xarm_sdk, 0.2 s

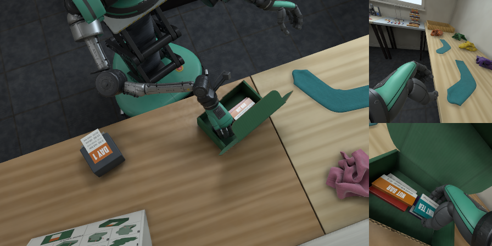R 655 -40 840, 1 1 -100, 100 4 1, 56, tips 15 10 124, 21 81 125, 4 81 126, -13 81 121, -28 78 109. L 549 381 951, 70 -10 -71, -13 -99 1, 36, tips 15 -21 124, 21 -72 125, 4 -72 125, -12 -73 121, -27 -75 109. Base. Camera 991 -397 2180, -30 17 -94, 61 79 -5
right.set_servo_cartesian([654.6, -39.7, 839.6, 179.4, -0.7, 92.2])
right.set_gripper_position(497)
right.move_thumb(14.8, 10.1, 124.4)
right.move_index(20.7, 81.4, 125.0)
right.move_middle(4.4, 81.0, 125.7)
right.move_ring(-13.1, 80.8, 121.2)
right.move_little(-27.8, 77.6, 109.2)
left.set_servo_cartesian([549.2, 381.0, 950.7, 179.1, -45.1, -6.9])
left.set_gripper_position(323)
left.move_thumb(15.4, -21.0, 124.0)
left.move_index(21.1, -72.5, 125.4)
left.move_middle(3.8, -72.4, 125.0)
left.move_ring(-12.1, -72.8, 121.2)
left.move_little(-27.4, -74.7, 109.5)
base.move(0.0, 0.0, 0.0)

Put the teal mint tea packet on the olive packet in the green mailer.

right.set_servo_cartesian([654.3, -39.8, 847.3, 179.5, -0.7, 92.2])
right.set_gripper_position(530)
right.move_thumb(14.8, 8.6, 124.4)
right.move_index(20.7, 84.4, 125.0)
right.move_middle(4.4, 84.1, 125.7)
right.move_ring(-13.1, 84.3, 121.2)
right.move_little(-27.8, 81.2, 109.2)
left.set_servo_cartesian([549.3, 380.9, 950.5, 179.1, -45.1, -6.9])
left.set_gripper_position(326)
left.move_thumb(15.5, -21.0, 124.5)
left.move_index(21.1, -72.9, 125.4)
left.move_ring(-12.1, -73.7, 121.2)
left.move_little(-27.7, -74.8, 109.5)
base.move(0.1, 0.0, 0.0)
